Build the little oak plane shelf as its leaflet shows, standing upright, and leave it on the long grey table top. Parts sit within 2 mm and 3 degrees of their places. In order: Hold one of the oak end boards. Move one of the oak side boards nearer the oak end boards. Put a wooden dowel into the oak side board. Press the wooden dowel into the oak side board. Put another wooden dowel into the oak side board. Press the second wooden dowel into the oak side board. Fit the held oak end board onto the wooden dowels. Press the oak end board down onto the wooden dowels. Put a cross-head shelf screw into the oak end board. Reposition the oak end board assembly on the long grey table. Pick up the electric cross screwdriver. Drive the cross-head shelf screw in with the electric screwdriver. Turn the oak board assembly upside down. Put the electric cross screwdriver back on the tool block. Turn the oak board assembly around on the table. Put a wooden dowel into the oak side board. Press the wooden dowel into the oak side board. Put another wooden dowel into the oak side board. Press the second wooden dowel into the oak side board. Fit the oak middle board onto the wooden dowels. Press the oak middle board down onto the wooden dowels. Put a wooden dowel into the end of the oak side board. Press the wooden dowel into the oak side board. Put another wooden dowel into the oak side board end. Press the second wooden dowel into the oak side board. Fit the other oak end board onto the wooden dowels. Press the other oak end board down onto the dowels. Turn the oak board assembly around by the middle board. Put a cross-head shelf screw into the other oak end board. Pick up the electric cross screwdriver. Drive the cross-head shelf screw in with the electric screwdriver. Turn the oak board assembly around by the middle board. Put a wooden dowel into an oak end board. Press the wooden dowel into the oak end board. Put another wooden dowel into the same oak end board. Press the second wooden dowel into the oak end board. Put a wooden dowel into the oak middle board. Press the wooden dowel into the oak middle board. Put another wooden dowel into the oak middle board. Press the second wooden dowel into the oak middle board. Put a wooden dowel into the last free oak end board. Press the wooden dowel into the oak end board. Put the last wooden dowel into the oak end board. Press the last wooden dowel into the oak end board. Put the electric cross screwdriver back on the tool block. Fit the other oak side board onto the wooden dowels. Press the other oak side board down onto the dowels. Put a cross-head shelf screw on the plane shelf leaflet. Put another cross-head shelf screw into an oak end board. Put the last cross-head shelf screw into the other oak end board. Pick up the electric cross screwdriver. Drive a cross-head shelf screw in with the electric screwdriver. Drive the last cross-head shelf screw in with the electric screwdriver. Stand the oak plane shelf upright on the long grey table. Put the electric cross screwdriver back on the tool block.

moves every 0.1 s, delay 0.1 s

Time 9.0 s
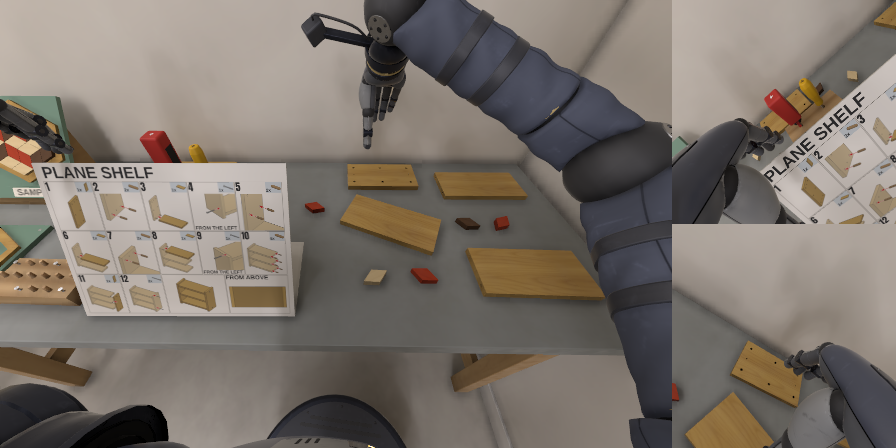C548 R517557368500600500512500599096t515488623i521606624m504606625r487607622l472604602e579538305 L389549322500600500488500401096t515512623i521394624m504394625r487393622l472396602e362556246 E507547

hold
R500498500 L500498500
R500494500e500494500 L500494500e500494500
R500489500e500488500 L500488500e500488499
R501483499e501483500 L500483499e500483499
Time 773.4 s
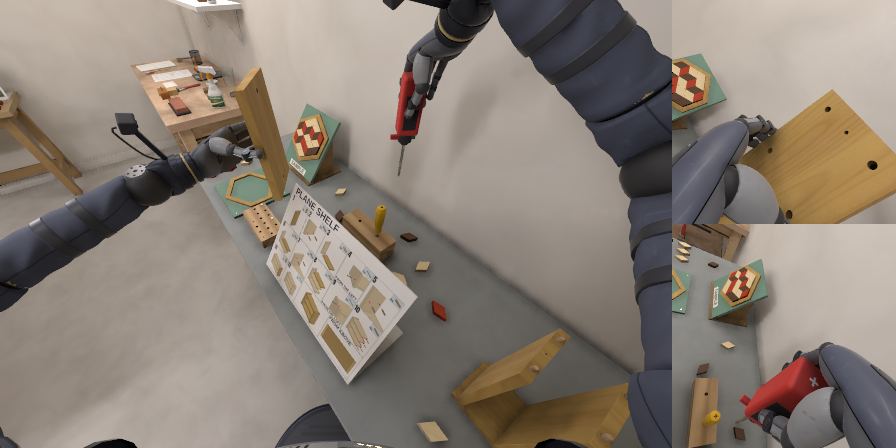C547 R537546369500600500493500600034t525529622i523579625m504578625r488565620l473573609e597538304 L464557360599490500500500400096t515512621i520382616m503381617r487382615l472389597e373573270 E500547

R502498498 L502499499 B500500511
R503498498
Lr500503501
L502498499
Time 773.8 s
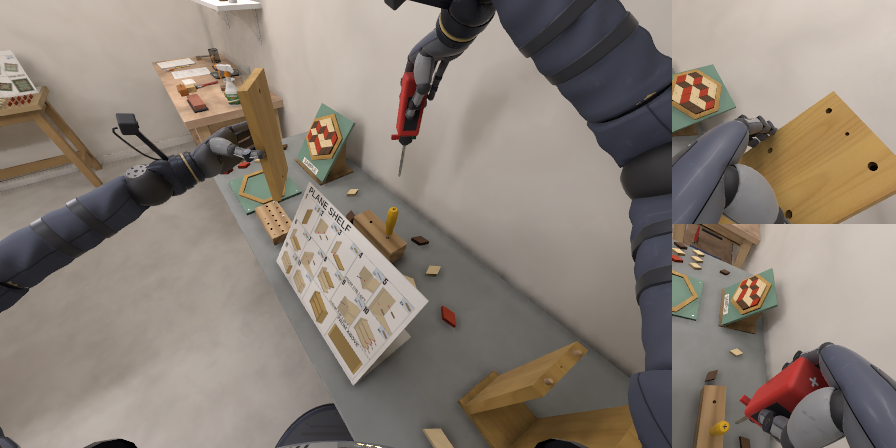C547 R537546369500600500493500600034t525529622i523579625m504578625r488565620l473573609e597538304 L465557360599490500500500400096t514511621i520382617m503381617r487381614l472389597e373573270 E500547

hold
hold
hold
R498514505500495500500
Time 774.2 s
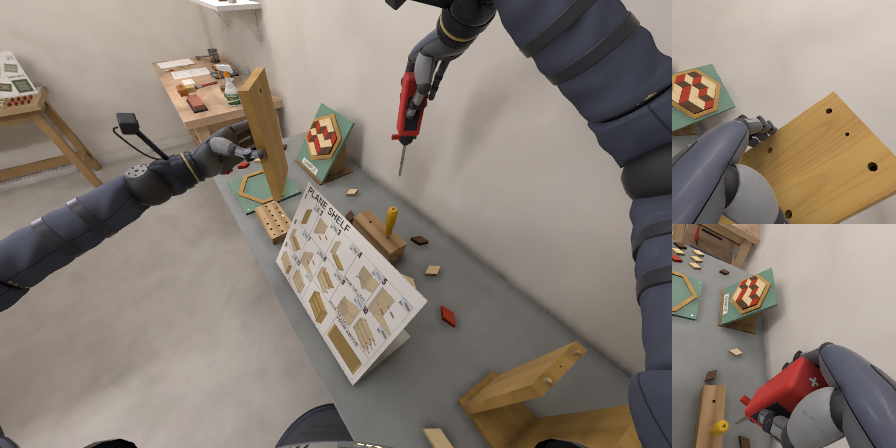C547 R537546369500600500493500600034t525529622i523579625m504578625r488565620l473573609e597538304 L465557360599490500500500400096t514511621i520382617m503381616r487381614l472389597e373573271 E500547

R497530511500489501500
R497541515500486501500
R496545517500485502500
R495547518500484502500
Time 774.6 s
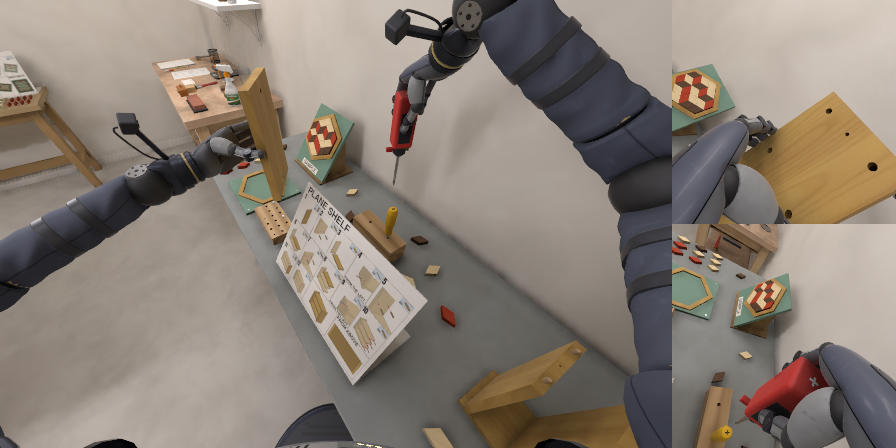C547 R536558373499600500479500598034t525529622i523579625m504578625r488565620l473573609e598545304 L465557360599490500500500400096t514511621i520382617m503381616r487381614l472389597e373573271 E500547

R494546517501483501500
R494546517501483501500e497522501
R494546517500484502500
R495546518500484502500 Lt503475504i501514505
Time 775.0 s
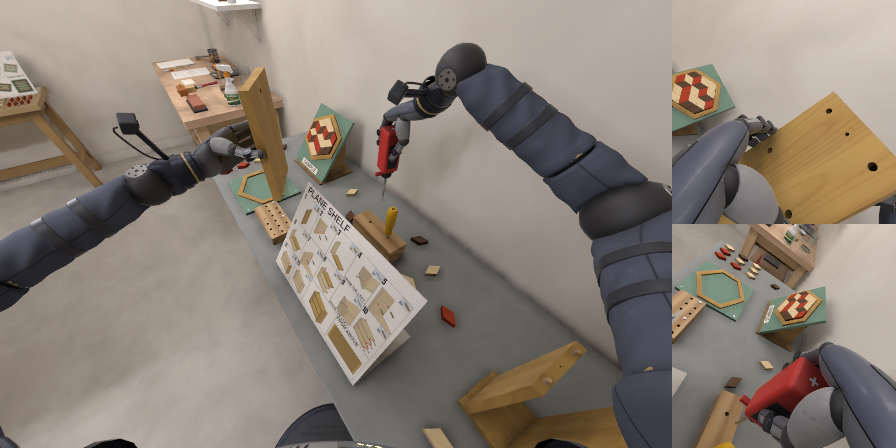C547 R534579382497600499455500589034t525529622i523579625m504578625r488565620l473573609e597557305 L465557360599490500500500400096t514511621i520382617m503381616r487381614l472389597e373573271 E500547

R495546517501484501500
R496541512501489501500
R497532506501494501500
R499516501
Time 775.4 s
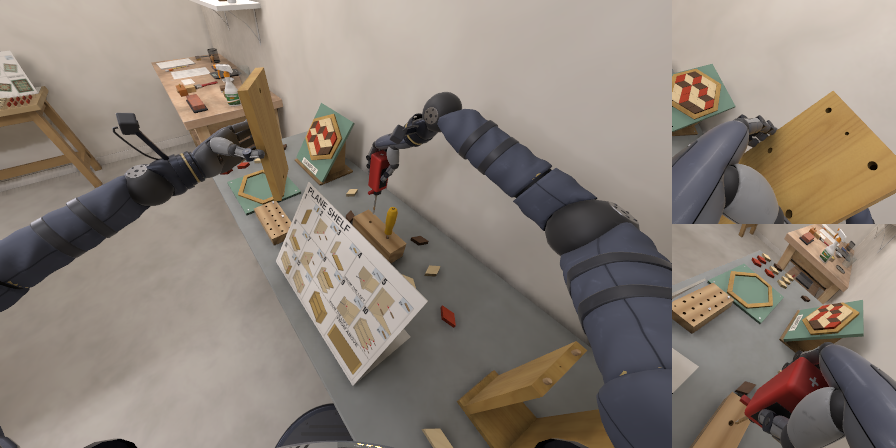C547 R531600389496600498437499578034t525529622i523579625m504578625r488565620l473573609e592567306 L465557360599490500500500400096t515511622i520382616m503381616r487381614l472389597e373573270 E500547

R500503498
R500498499500500500500
R500498499
hold
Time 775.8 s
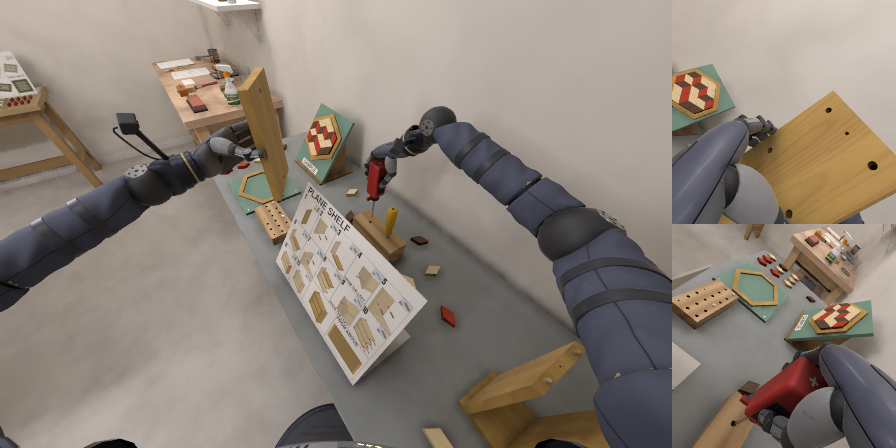C547 R531605389496600498435499576034t525529622i523579625m504578625r488565620l473573609e591570306 L465557360599490500500500400096t515511622i520382616m503381616r487381614l472389597e373573271 E500547

R500499499
R499503499501500500500
R499508499
R499506499
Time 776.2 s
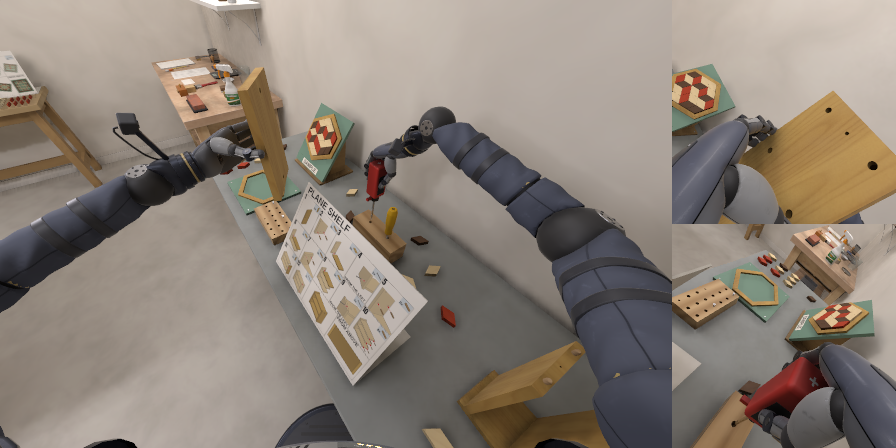C547 R531606389496600498435498576034t525529622i523579625m504578625r488565620l473573609e591570306 L465557360599490500500500400096t515511622i520382616m503381616r487381614l472389597e373573271 E500547

hold
hold
hold
hold
hold
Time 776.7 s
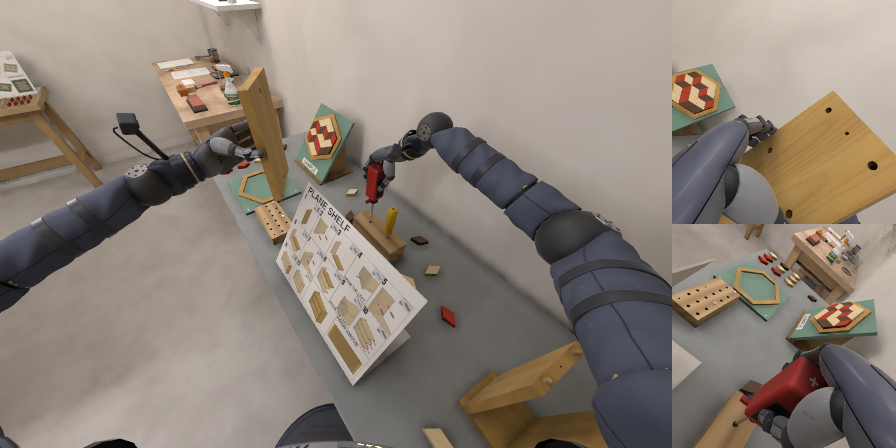C547 R531608389496600499435498576034t525529622i523579625m504578625r488565620l473573609e591571306 L465557360599490500500500400096t515511622i520382616m503381616r487381614l472389597e373573271 E500547

hold
R501499499
R501502499
R500505499
R500506499
R500506499
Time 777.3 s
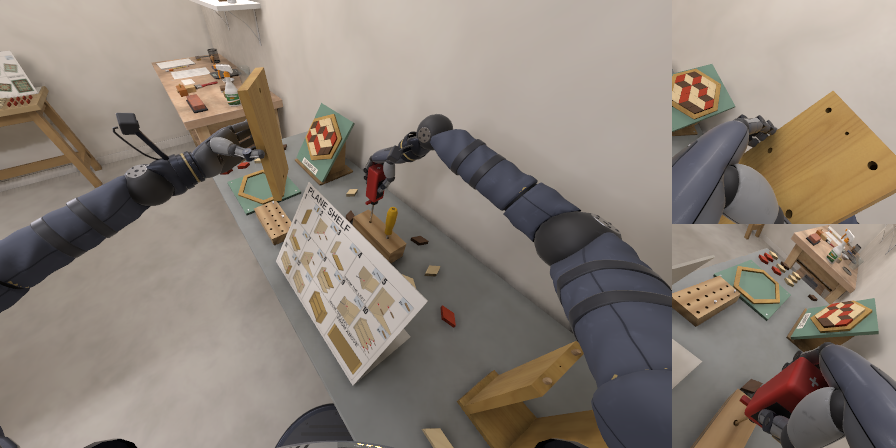C547 R531609389496600498435498576034t525529622i523579625m504578625r488565620l473573609e591572306 L465557360599490500500500400096t515511622i520382616m503381616r487381614l472389597e373573271 E500547

R500503499
R500500499
hold
hold
R500507499
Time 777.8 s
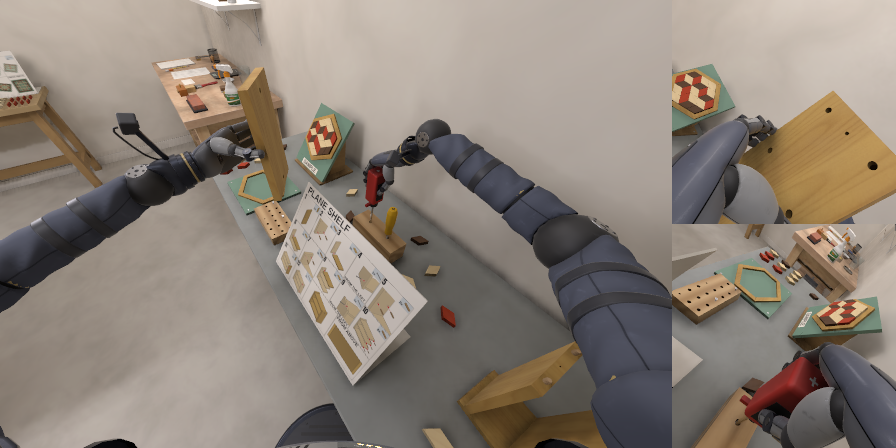C547 R531611389496600499435498576034t525529622i522579625m504578625r488565620l473573609e591573305 L465557360599490500500500400096t515511622i520382616m503381616r487381614l472389597e373573271 E500547

R500515499
R500519499
R500517500e500505498
R500518499
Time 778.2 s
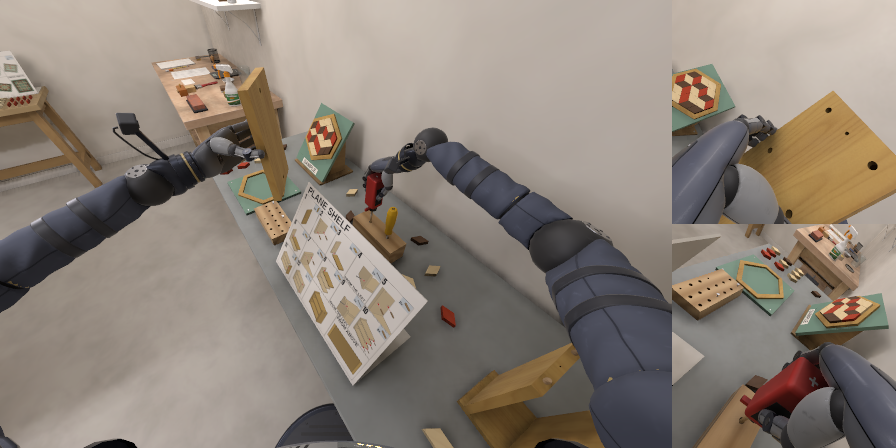C547 R531617389496600499435498576034t525529622i522579625m504578625r488565620l473573609e590576305 L465557360599490500500500400096t515511622i520382616m503381616r487381614l472389597e373573271 E500547

R500515499
R500509499
hold
hold
